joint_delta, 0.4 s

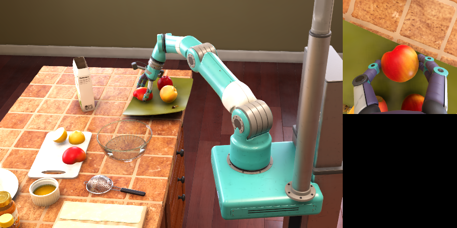R joints 63 65 43 5 77 -17, 405 -473 26, 44 4 -90, 20 -98 5, 70, tips 0 -43 123, 10 41 124, -10 43 123. Torso joints 536. Camera 344 1308 1036, -2 -85 -53, -100 5 -4

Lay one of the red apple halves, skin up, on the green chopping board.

R507498510477497515484t500512499i500493499m500489499
